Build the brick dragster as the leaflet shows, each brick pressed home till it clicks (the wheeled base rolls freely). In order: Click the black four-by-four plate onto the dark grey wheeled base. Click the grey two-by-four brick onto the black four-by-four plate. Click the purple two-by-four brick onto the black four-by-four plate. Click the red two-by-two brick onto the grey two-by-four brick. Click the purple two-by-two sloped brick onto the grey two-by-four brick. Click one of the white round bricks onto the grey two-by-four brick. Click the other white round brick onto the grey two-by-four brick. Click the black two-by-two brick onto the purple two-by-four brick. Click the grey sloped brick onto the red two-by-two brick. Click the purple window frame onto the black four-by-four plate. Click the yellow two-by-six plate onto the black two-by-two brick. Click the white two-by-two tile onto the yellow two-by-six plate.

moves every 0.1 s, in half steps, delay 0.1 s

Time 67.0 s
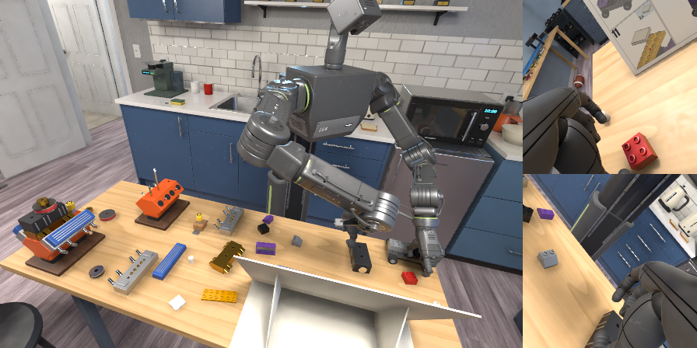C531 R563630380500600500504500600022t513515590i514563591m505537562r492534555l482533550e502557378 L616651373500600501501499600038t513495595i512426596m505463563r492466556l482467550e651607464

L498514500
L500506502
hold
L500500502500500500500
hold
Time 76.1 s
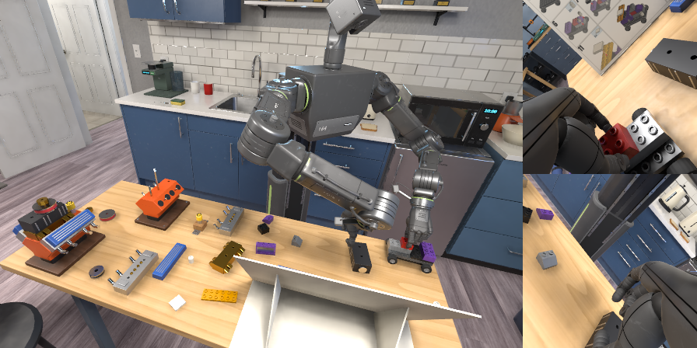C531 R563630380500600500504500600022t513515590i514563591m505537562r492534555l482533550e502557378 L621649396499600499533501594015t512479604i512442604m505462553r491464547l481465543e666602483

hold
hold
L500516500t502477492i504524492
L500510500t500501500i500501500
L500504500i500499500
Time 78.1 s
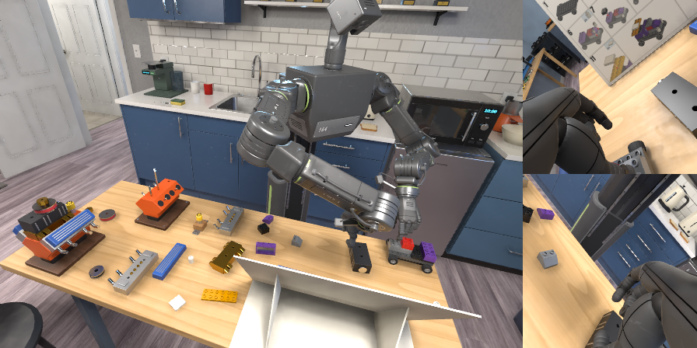C531 R563631380500600500504500600022t513515590i514563591m505537562r492534555l482533550e502557378 L608640396500600500512500599030t513490604i512431606m505463562r491466555l482467549e660606477

hold
Ll501501500
hold
hold
B497499497
B490496487
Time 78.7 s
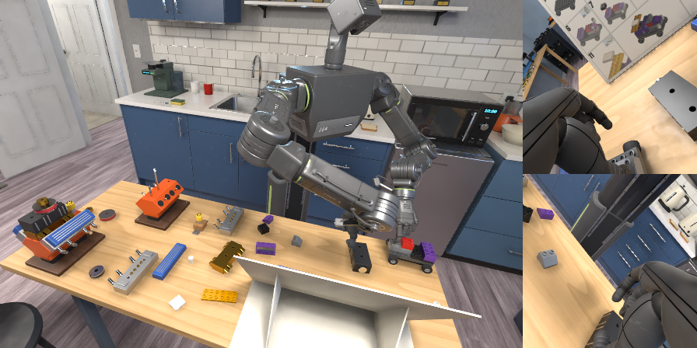C531 R563631380500600500504500600022t513515590i514563591m505537562r492534555l482533550e501557378 L608641397500600500511500599030t513490604i512431606m505463562r491466555l482467550e659607478

B478491472
B466487457
B456484445
B448482436
B442481429
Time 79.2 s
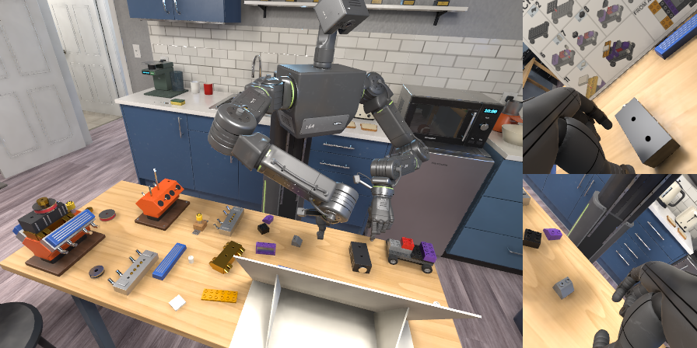C531 R535630391500600500518500598022t513515590i514563591m505537562r492534555l482533550e468556402 L581641402499600500525500597030t513490604i512431606m505463562r491466555l482467550e641607475

B440480425
B440480425
B442481428
B447482434
B455484443
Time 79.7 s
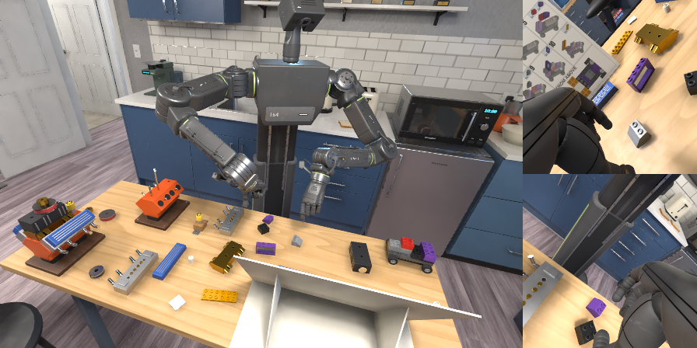C531 R486631425500600500543500590022t513515590i514563591m505537562r492534555l482533550e426557452 L534641422500600500550500587030t513490604i512431606m505463562r491466555l482467550e611607477

B464487455
B475491469
B487495484
hold
hold
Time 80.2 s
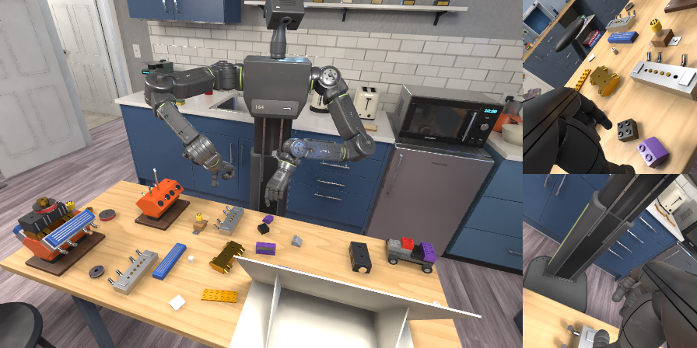C531 R468630445500600500554500584022t513515590i514563591m505537562r492534555l482533550e414557473 L514641436500600499560501580030t513490604i512431606m505463562r491466555l482467550e600607479

hold
hold
hold
hold
hold
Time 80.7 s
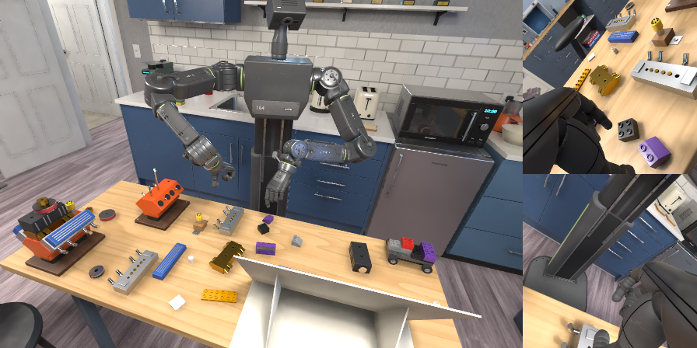C531 R468630444500600500554500584022t513515590i514563591m505537562r492534555l482533550e414557473 L515641436500600500560500580030t513490604i512431606m505463562r491466555l482467550e600607479

hold
hold
hold
hold
L496514504500496500500t500497500i501503500
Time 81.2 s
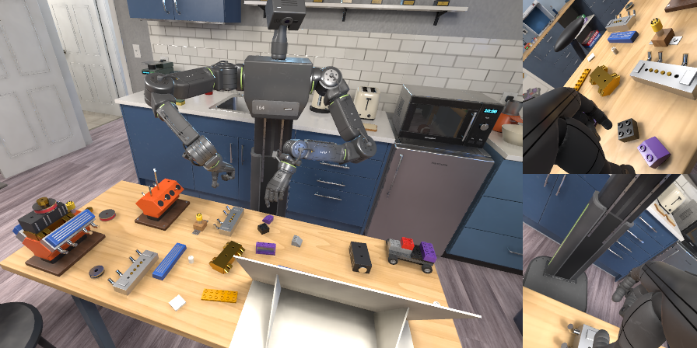C531 R468631444500600500554500584022t513515590i514563591m505537562r492534555l482533550e414557473 L515641435499600500560500580030t513490604i512431606m505463562r491466555l482467550e600607479

L494532504500492500500t500494500i501505500
L490552507500488500500t501480497i502520497m500500498r500500498l500499499
L489560509500488500500t500499500i500502500m499500500r500500501l500500501
L489554509500490500500t500503500m500500501r500500501l500500501
L492542507500492500500m500500501l500500501
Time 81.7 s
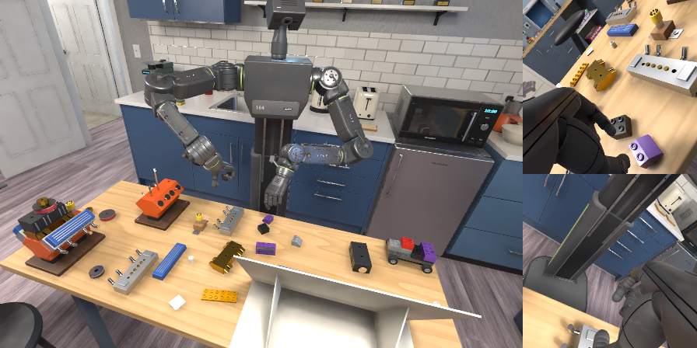C531 R468631444500600500554500584022t513515590i514563591m505537562r492534555l482533550e414557473 L513649436500600500556500583015t513480604i513442605m505463562r491466555l482467550e597611482

L496526504
Lt500501500
hold
hold
hold
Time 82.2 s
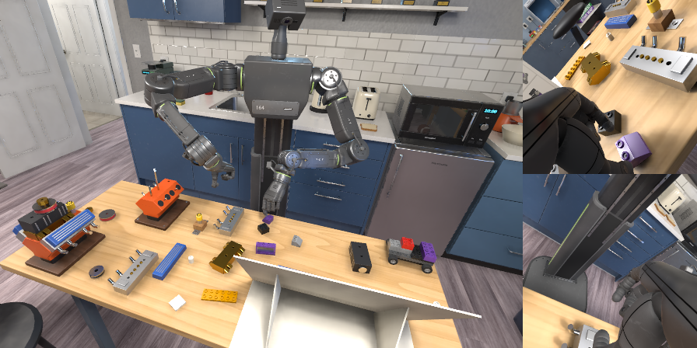C531 R468631444500600500554500584022t513515590i514563591m505537562r492534555l482533550e414557473 L512653436500600500553500585024t513486604i513436606m505463562r491466556l482467550e596613484

L502510498
L502520494500498500500
L502532494
L500536498
L500534500
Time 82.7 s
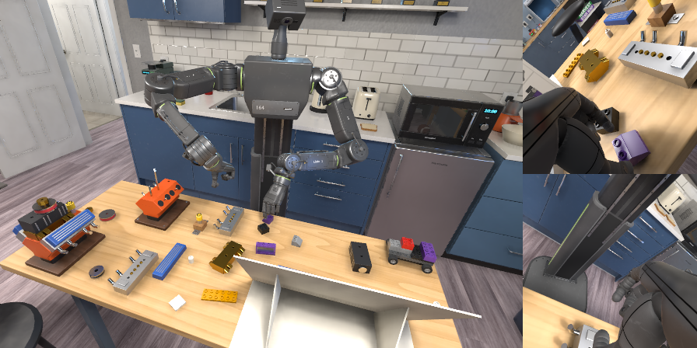C531 R468631444500600500554500584022t513515590i514563591m505537562r492534555l482533550e414557473 L512657435500600500553500585024t513486604i513436606m505463562r491466556l482467550e595613484

L500524502
L500514502
hold
hold
L502500502
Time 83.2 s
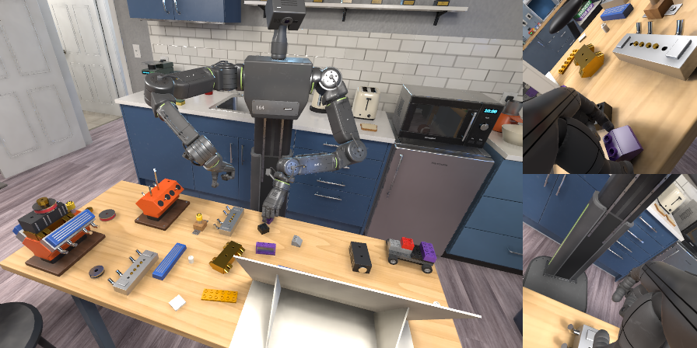C531 R468631444500600500554500584022t513515590i514563591m505537562r492534555l482533550e414557473 L512661435500600500553500585024t513486604i513436606m505463562r491466556l482467550e595614485

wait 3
Lt500497500i500503500
Lt500495500i500505500
Lt500495500i500506500
Lt500496500i500506500
Lt500496500i500506500
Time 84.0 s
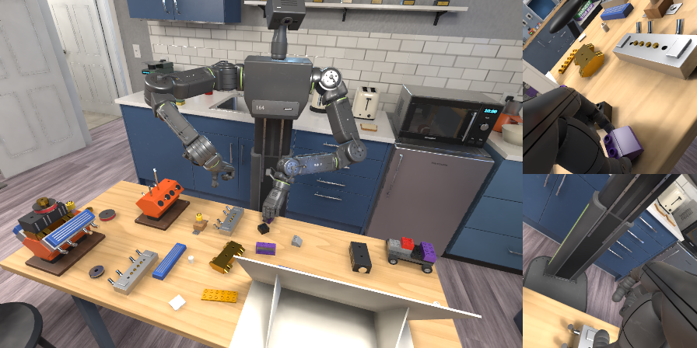C531 R468631444500600500554500584022t513515590i514563591m505537562r492534555l482533550e414557473 L512661435500600500553500585018t513482605i513441606m505463562r491466556l482467550e595614485

Li500505499r500500499
Lt501492499i501508498m500500498r500500498l500500498
Lt501488497i502512496m500500497l501500498
Lr500500497
Lt500486497i501513497m500500497l501500498
Lt501486497i501512497m500500497r500500498
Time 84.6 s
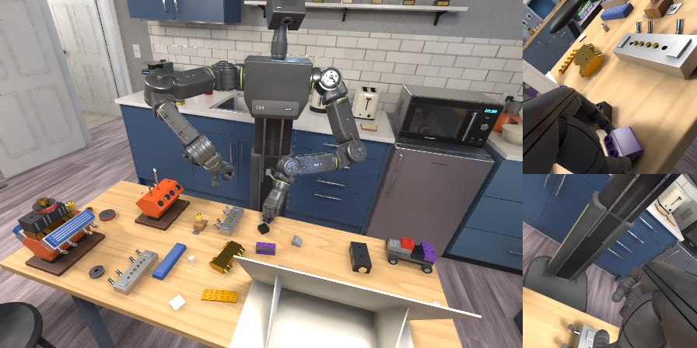C531 R468631444500600500554500584022t513515590i514563591m505537562r492534555l482533550e414557473 L512661435500600500553500585016t513481604i513442605m505463559r491466553l482467548e595614485

Lr500500498l500500498
hold
Lt501487497i502513497m500500497r500500498l500500498
hold
Lr500500498l500499498
Lm500499498r500499498
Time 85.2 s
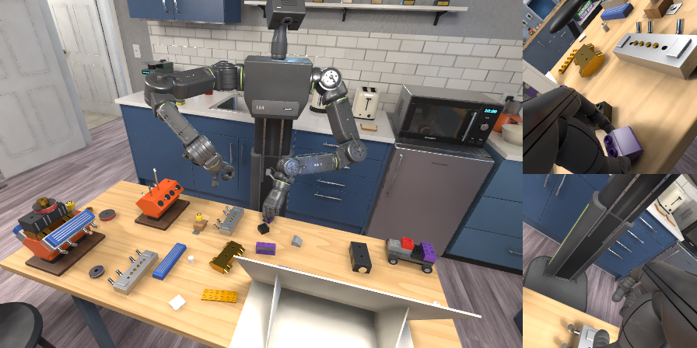C531 R468631444500600500554500584022t513515590i514563591m505537562r492534555l482533550e414557473 L512661435500600500553500585016t512481604i513442605m505463554r492466550l482466545e595614485

hold
L502486502
L506472502r500499499l500499499
L516450503498496500500
L526432504498490500500e525480488
L541418507500486500500e533476489
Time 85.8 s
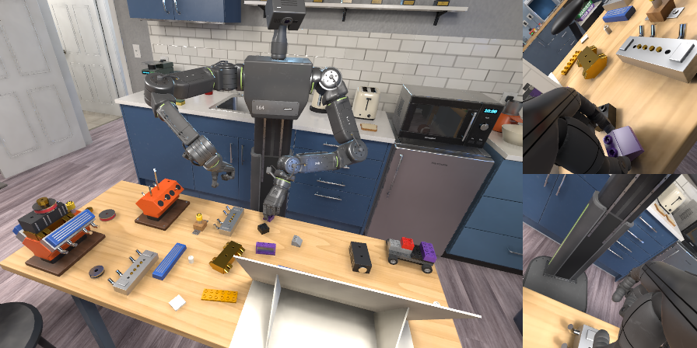C531 R468631444500600500554500584022t513515590i514563591m505537562r492534555l482533550e414557473 L514656435500600500552500586017t512481604i513442605m505462553r492465548l482465543e597613485

L547410506500484500500r500499499
L549418506500486498500
L540434505500488498500
L528458504
hold
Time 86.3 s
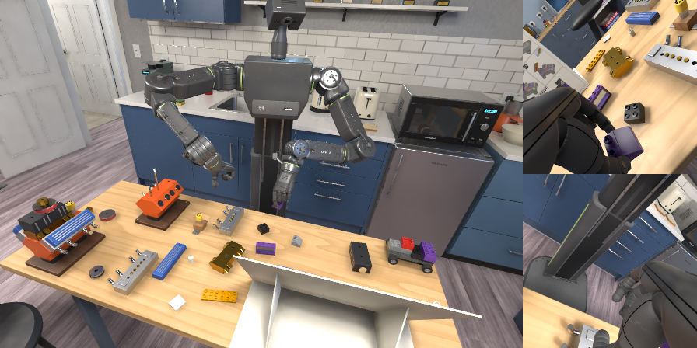C531 R468631444500600500554500584022t513515590i514563591m505537562r492534555l482533550e414557473 L522641436500600499544501590017t512481604i513442605m505462553r492464547l482465543e603609483

hold
hold
hold
hold
L500498502 B502505500
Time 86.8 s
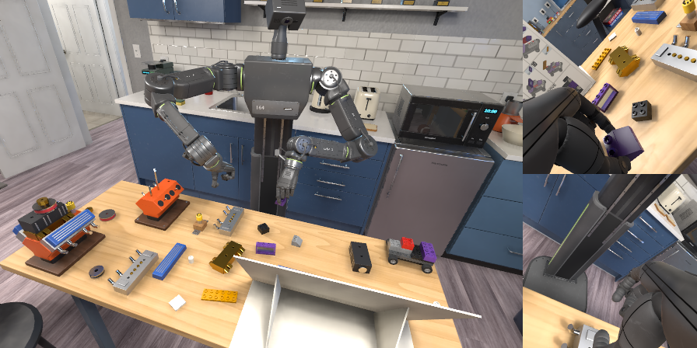C531 R468631444500600500554500584022t513515590i514563591m505537562r492534555l482533550e414557473 L523640436500600500543500590017t512481604i513442605m505462553r492464547l482465543e603609483

B506514500
B511525500
B515534500
B519543501
B522550501
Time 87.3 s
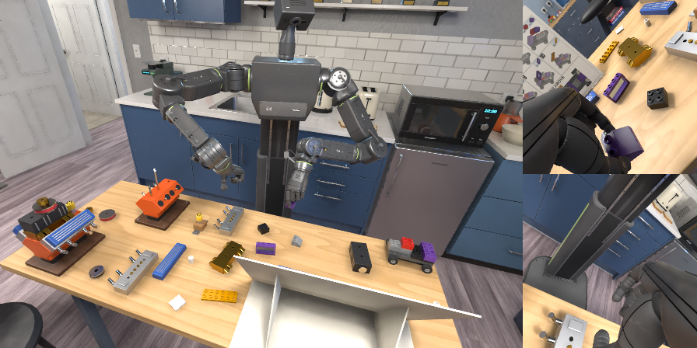C531 R482631437500600500554500584022t513515590i514563591m505537562r492534555l482533550e428557465 L536640429501600500543500591017t512481604i513442605m505462553r492464547l482465543e617608477

B525556501
L500498504 B527560500
Lt502487497 B528562500
B528563501
B527562501
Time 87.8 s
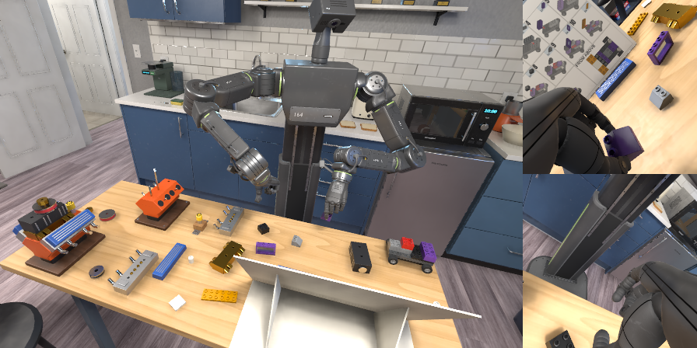C531 R513631421500600500554500584022t513515590i514563591m505537562r492534555l482533550e459557450 L568640414500600500542500591017t513481604i513442605m505462553r492464547l482465543e648609461

B526560501
B524555500
B521549501
B518541501
L494498504500500500500 B515532500
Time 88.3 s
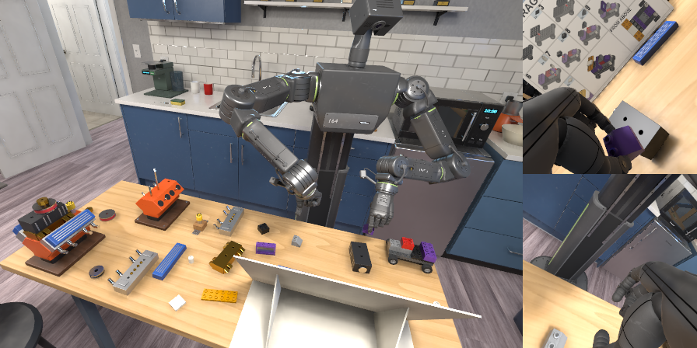C531 R541630407500600500553500585022t513515590i514563591m505537562r492534555l482533550e486557437 L596640401500600500542500591017t513481604i513442605m505462553r492464547l482465543e675609448

B511523500
L494498502 B506513500
hold
hold
hold
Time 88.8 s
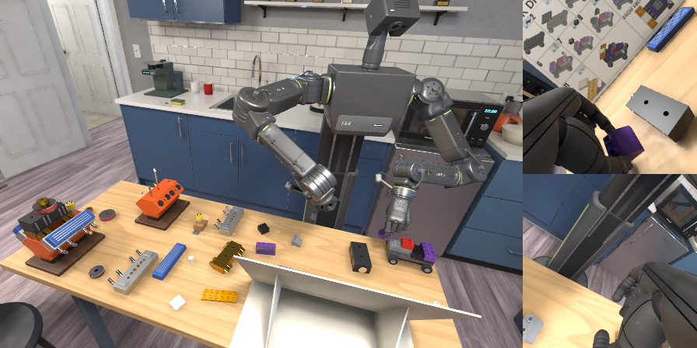C531 R547630404500600500553500585022t513515590i514563591m505537562r492534555l482533550e492557433 L602640398500600500542500591017t513481604i513442605m505462553r492464547l482465543e682609445

hold
hold
hold
hold
hold
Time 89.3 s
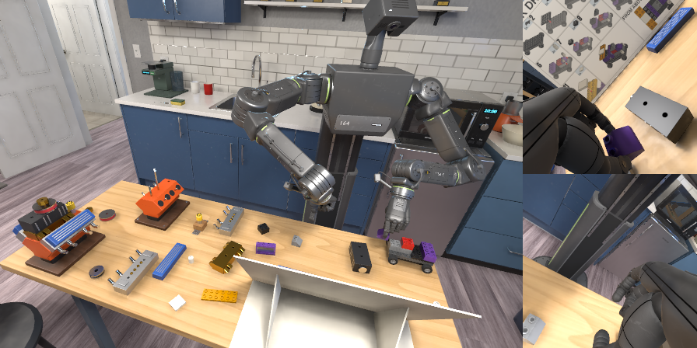C531 R547631404500600500553500585022t513515590i514563591m505537562r492534555l482533550e492557433 L602640397500600500542500591017t513481604i513442605m505462553r492464547l482465543e682608445

hold
L518498505500496500500
L538500505500490500500
L559500506500484500500
L569504507500482500500
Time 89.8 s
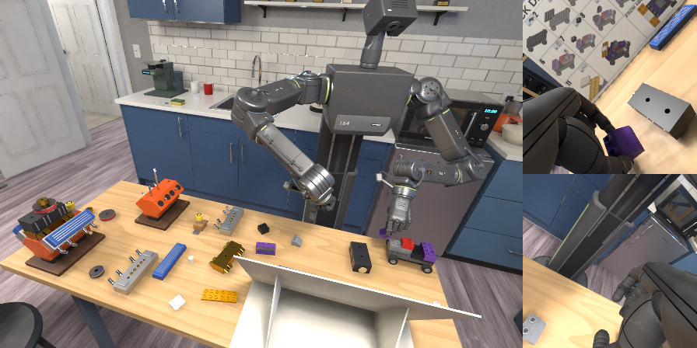C531 R547631404500600500553500585022t513515590i514563591m505537562r492534555l482533550e492557433 L606640398500600500539500592017t513481604i513442605m505462553r492464547l482465543e685608447

L561506507500484500500
L547508506500488500500
hold
L514504503
hold
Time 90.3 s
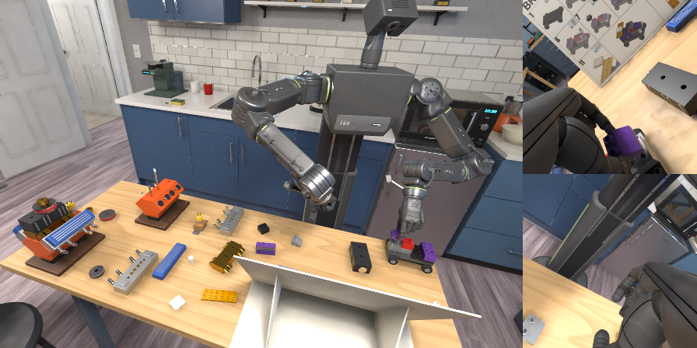C531 R547631404500600500553500585022t513515590i514563591m505537562r492534555l482533550e492557433 L614641399500600500531500595017t513481604i513442605m505462553r492464547l482465543e691607451

hold
hold
L500504502498500498500
L498510502
L498520502
L498526504
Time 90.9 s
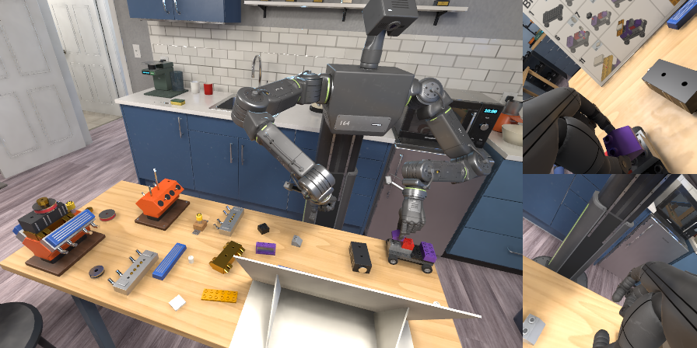C531 R547631404500600500553500585022t513515590i514563591m505537562r492534555l482533550e492557433 L614642399501600499531500595017t513481604i513442605m505462553r492464547l482465543e690607452

L500524504
L502520502
L504514502
L506510502
L506506502
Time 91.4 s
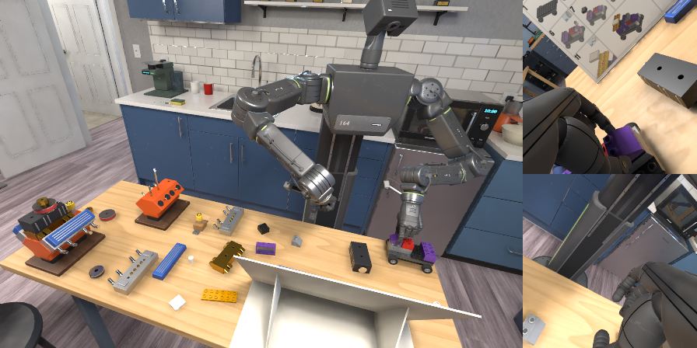C531 R547631404500600500553500585022t513515590i514563591m505537562r492534555l482533550e492557433 L614646399501600499531501595017t513481604i513442605m505462553r492464547l482465543e691608453

L504504502
L502502500
L500502500
hold
L500500498
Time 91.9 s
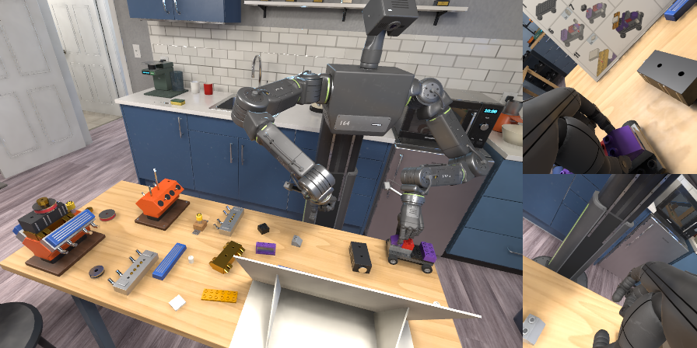C531 R547631404500600500553500585022t513515590i514563591m505537562r492534555l482533550e492557433 L615647398501600499531501595017t513481604i513442605m505462553r492464547l482465543e691608453

hold
L500500498
hold
hold
L500500502
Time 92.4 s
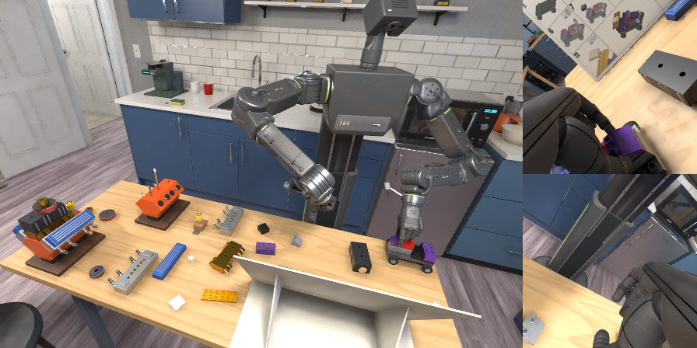C531 R547631404500600500553500585022t513515590i514563591m505537562r492534555l482533550e492557433 L615647398501600499531500595017t513481604i513442605m505462553r492464547l482465543e691608453

hold
hold
Lt502476492i503523492m500500501r500500501
L500502504t504462483i506536482
Lt505457477i508541476
L500504504t505457477i508541475m500500499r500500499
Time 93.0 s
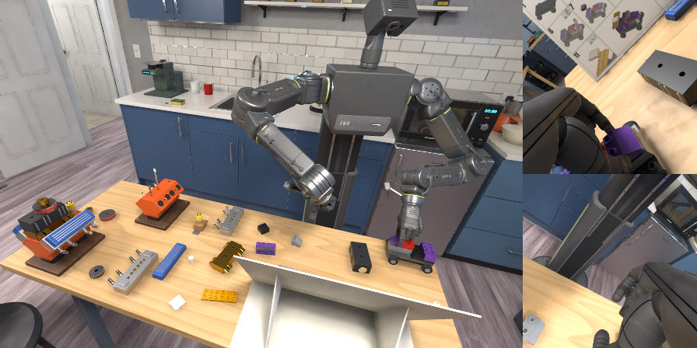C531 R547631404500600500553500585022t513515590i514563591m505537562r492534555l482533550e492557433 L615647398501600499531501595015t513480604i513442605m505462554r492464548l482465543e691608453

L500508502
L500512502i509543474
L500516500
L502520500
L502524500
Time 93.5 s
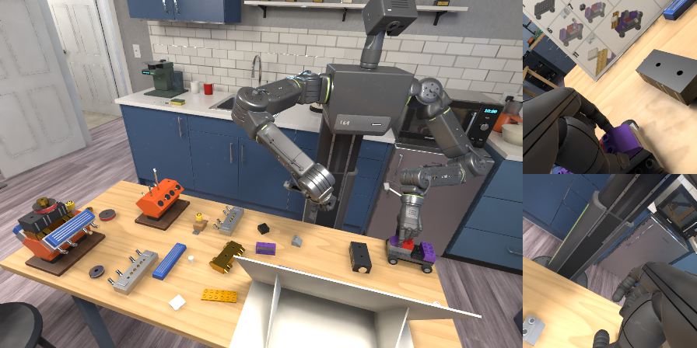C531 R547630405500600500553500585022t513515590i514563591m505537562r492534555l482533550e493557433 L615648399501600499531501595014t513478604i512441605m505462553r492464547l482465543e690608454

L502524500
hold
hold
hold
hold
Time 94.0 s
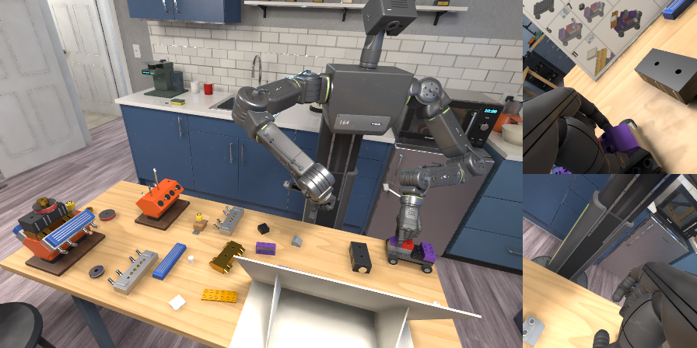C531 R547630405500600500553500585022t513515590i514563591m505537562r492534555l482533550e493557433 L615649399500600498531501595014t513477603i512440605m505462553r492464547l482465543e690609454

Rt500499501i499501502
Rt501496507i499506509
Rt500487512i498516513
Rt502479512i500520511
Rt500479507i501516505
Rt499487502i501510500
Rt498494499
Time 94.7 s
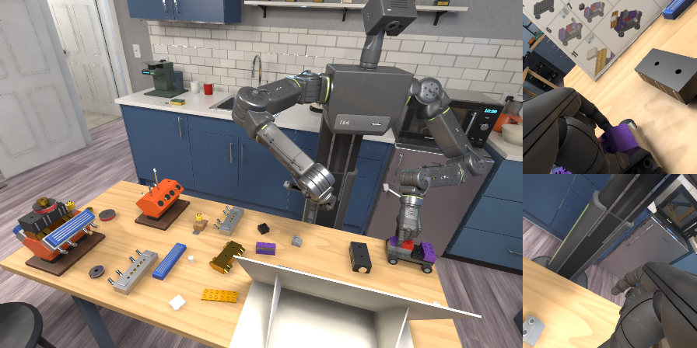C531 R547630405500600500553500585056t515493604i513586605m505537562r492534555l482533550e493557433 L615649399500600498531501595014t513477603i512440605m505462553r492464547l482465543e690609454

hold
hold
R490502495500510500500t500509501i500495501e492492507 L502516498t502478492i504525492
R475506494500524498500t500515501i500489501e479494518 L502510498t500499500i500501500
R457510489500540498500t500515501i500489501 L502504498t500501500i500499500
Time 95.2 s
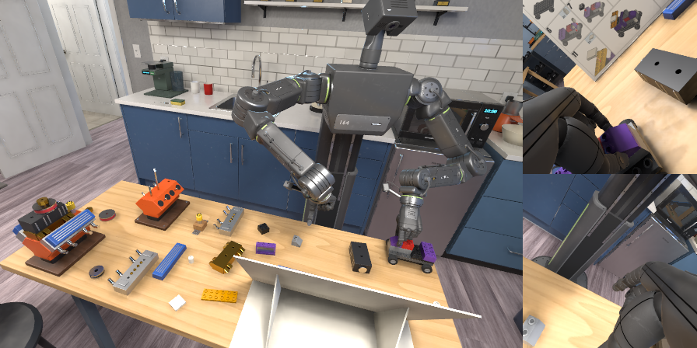C531 R546630405500600500555500583055t513494604i513586605m505537562r492534555l482533550e492556434 L615649398500600498531501595014t512478603i512441605m505462553r492464547l482465543e690608454

R441514488498554496500t500512500i500488500 L502498500t500501500i500498500e502496494
R427514490498568496500t500510500i500487500 L500488502i500497500
R417516490498576494500t500506500 L500486504t500501499i500497500
R413518489500580494500t500505500i500495500 L500484504t500510500i500491500m500501503r500500502l500500501
R411518487500582494500t500504500i500496500 L500478504m500500505r500501503l501502503
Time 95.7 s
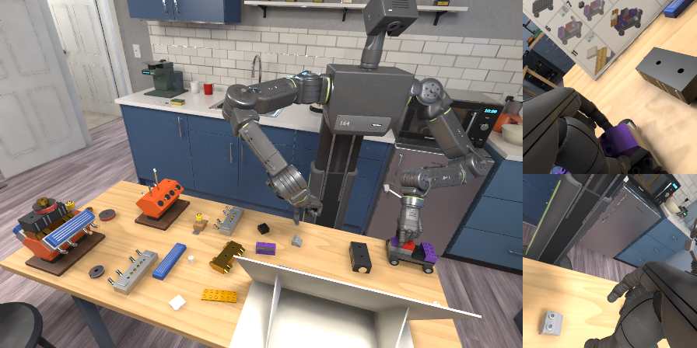C531 R534633402503600499583498556028t513511605i513567605m505537562r492534555l482533550e481558446 L615649398501600499531500595019t512481603i512436605m505462553r492464547l482465543e691608453

R411518485500584494500t501519497i502482497m500500498r500500498l500500498 L502470502m500500505r500502506l500502504
R411518485500584494500t500499500i500498500m500499500r499500500l501500500e459506571 L502462500i501499501m500500505l500501502
R409520485502584494500t499497500i499503500m500500501r500500501e465504569 L506448494500506500500t501501501i501502501m500500504r500500503l500500501
R411520485502584494500t499491501m500500501r500500501l500500501e471504562 L513438481500514500500m500501504r500500502l500500501
R411520485501584492500e474506560 L530436450500532500500t500499501i500502500r500500502
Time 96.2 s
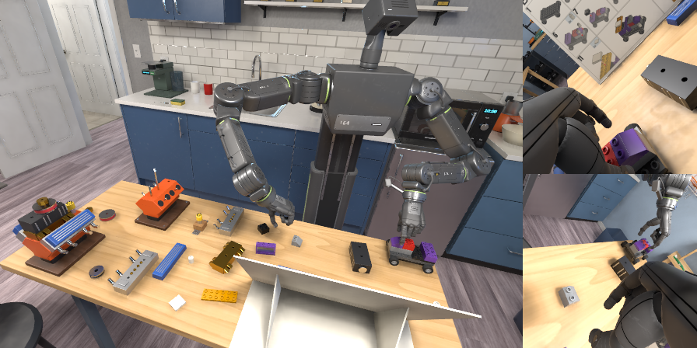C531 R517637398506600497600494503022t513515604i513563605m505536562r491534555l482533550e473559459 L615642398501600499532501595032t513491604i513430606m505463560r492466553l482467546e692605451

R411518485501584492500e478506556 L548442420502550500500
R411518485503582492500e482504552 L564454393502566500500l500500501
R411518485503582492500 L573464376502572502500r500500501l501500503
R411518485503582492500 L575474376500570504500
R411518485503584492500 L567480385498562504500
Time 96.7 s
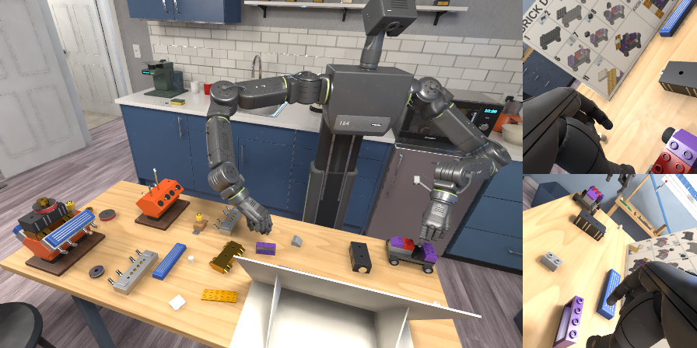C531 R499641395510599495586489450025t512513605i512565605m505537562r492534556l482533550e469560469 L625633381502600501564498577030t512490605i513432606m505464562r492466555l482467549e698592443

R411520487505584492500 L555484408496552504500
R411518487505584492500 L543488431496540504500
R411518487505582492500 L527492458498526502500
R411518487505582490500e499512514 L514496479
R411518487507582489500e501510508
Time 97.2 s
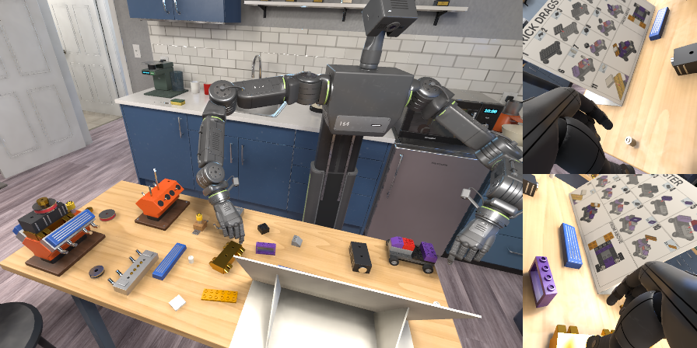C531 R482645391512599493545488412025t512513605i512565605m505537562r492534556l482533550e468562474 L634630365500600500584500555030t512490605i513432606m505464562r492466555l482467550e696588437

R413518485507584489500e502508498
R413520485507584489500
R415520484507582489500
R415520484509582489500 L502500502
R417520484509578489500
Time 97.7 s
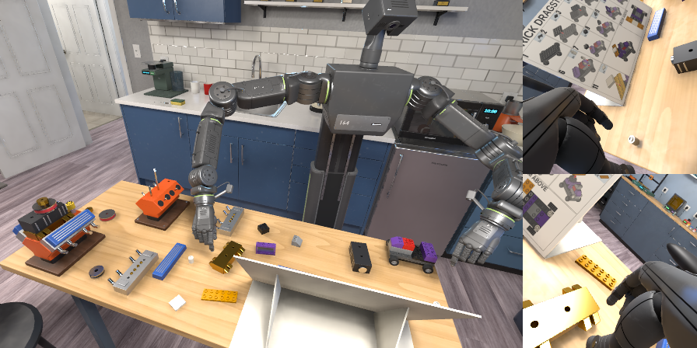C531 R465649388516598491491493401025t512513605i512565605m505537562r492534556l482533550e469562472 L634630364500600500584500553030t512490605i513432606m505464562r492466555l482467550e695587437

R423516484507570491500
R433512485506560494500
R449508490504544496500
R463508493504530498500
hold
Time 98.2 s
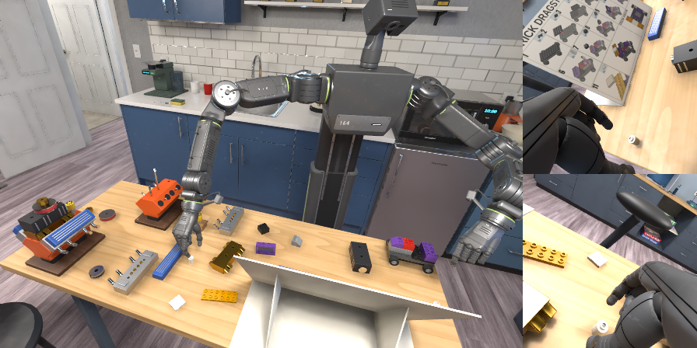C531 R452653385519598488451499413025t512513605i512565605m505537562r492534556l482533550e472558461 L634630364500600500584500553030t512490605i513432606m505464562r492466555l482467550e696587437

hold
hold
hold
hold
hold
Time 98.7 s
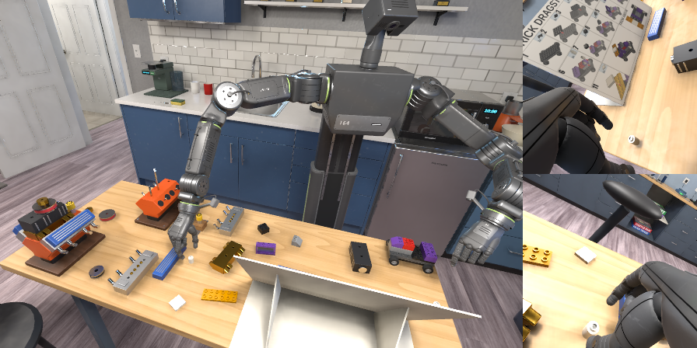C531 R450654385518598489447500415025t512513605i512565605m505537562r492534556l482533550e473558459 L634630364500600500584500554030t512490605i513432606m505464562r492466555l482467550e696587437

hold
R504508502t500507500i500495500
R506520502
R506530502
R504534500t500505500i500496500
R502530502t500504500i500496500
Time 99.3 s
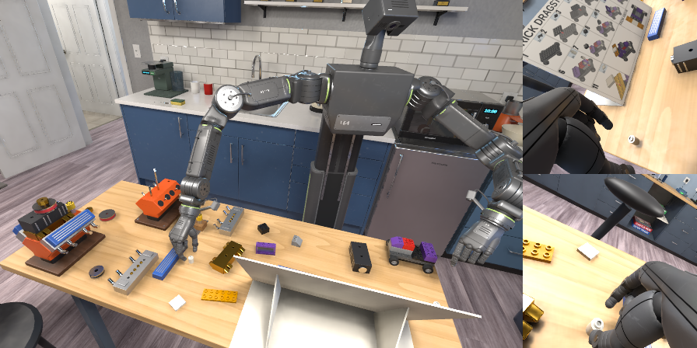C531 R451658385518598489447500415016t512520605i512560605m505537562r492534556l482533550e474562459 L634630364500600500584500554030t512490605i513432606m505464562r492466555l482467550e696587437

R502522502t500505500i500496500
Rt500505500i500496500
Rt500504500i500496500
R502500502t500505500i500496500
Rt500505500i500496500
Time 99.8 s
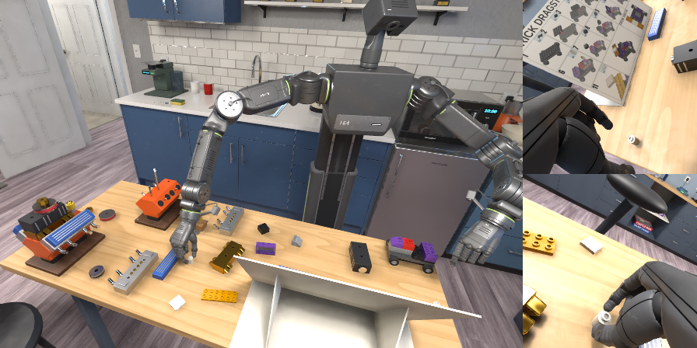C531 R450661385518598489447500415007t513527605i513555605m505537562r492534556l482533550e474565459 L634630364500600500584500554030t512490605i513432606m505464562r492466555l482467550e696587437

Rt500505500i501496500
Rt500502499i500499500
Rt500506498i501495499m500500499r500500499l501500499
Rt501510496i502490497m500500497r500500497l501500498
Rt501512496i502488496
Rm500500497l501500498
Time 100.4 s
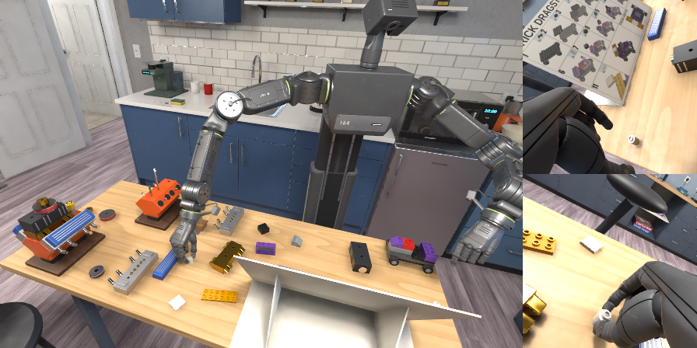C531 R450661385518598489447500415003t513529604i513553606m505537561r492534554l482533549e474566459 L634630364500600500584500554030t512490605i513432606m505464562r492466555l482467550e695587437

Ri501488496m500500497r500500498l501500498
Rt501512496r500500498
R504496502m500500497r500500498l500500498
hold
Rm500500497r500500498l500500498
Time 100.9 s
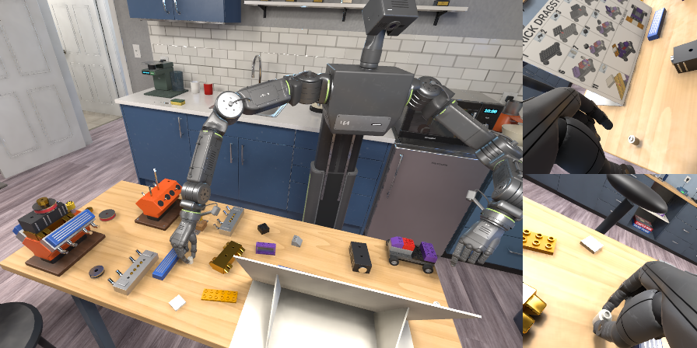C531 R450661385518598489447500415003t513529604i513553605m506537556r492534551l483533546e474565459 L634630364500600500584500554030t512490605i513432606m505464562r492466555l482467550e696587437

R504496502
hold
Rm500501498r500501498l500501498
hold
hold
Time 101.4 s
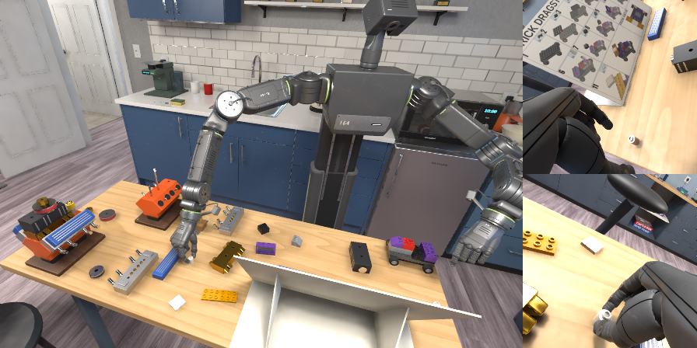C531 R451661385518598489447500415003t513529604i513553605m506537553r492534549l482533544e474565459 L634630364500600500584500554030t512490605i513432606m505464562r492466555l482467550e696587437

R502482502
R506466502500498500500
R514454503500494500500r500501499l500501499
R526450504500488500500
R532448504500484502500
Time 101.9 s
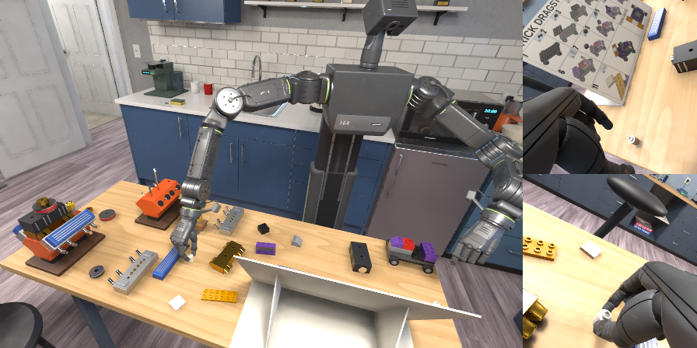C531 R452656384518598489448500414003t513529604i513553605m506538553r492535547l482534543e473559459 L634630364500600500584500554030t512490605i513432606m505464562r492466555l482467550e696587437

R551450506500480502500e483472537 Le498500500
R581454506500472504500e478492558
R613456507500464506500e475510568
R641452503499456510500e477516570
R659458504497452510500e486520549
